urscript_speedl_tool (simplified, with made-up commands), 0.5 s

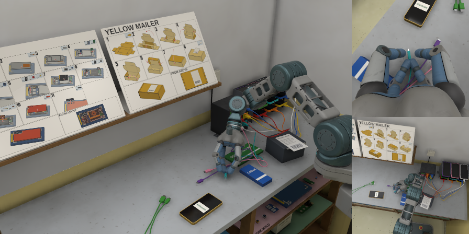R 184 819 1094, -22 74 -63, -49 47 73, 17, tips 0 -28 157, 28 0 157, 0 7 157, -9 0 157. Base. Camera 854, -1 47 88, 100 1 0

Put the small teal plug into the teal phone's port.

speedl(in_tool([0.047, -0.069, -0.109, -0.24, 0.30, 0.42]), a=5)
rq_move(252)
set_thumb([0.000, 0.000, 0.000])
set_index([0.000, 0.000, 0.000])
set_middle([0.000, 0.000, 0.000])
set_ring([0.000, 0.000, 0.000])
set_base([0.000, 0.000, 0.000])
